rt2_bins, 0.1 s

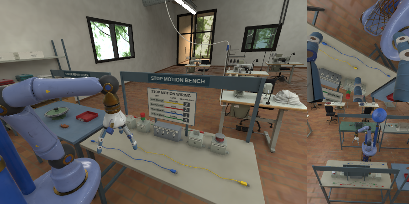R 153 -280 1233, 0 0 -100, 0 100 0, 142, tips 0 -82 147, 71 41 147, -71 41 147. Base. Camera -215 -633 1604, 84 40 -37, 42 -91 -5

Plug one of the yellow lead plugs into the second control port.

0 128 128 128 128 128 128 0 128 128 128 128 128 128 128 128 128 130 112 128
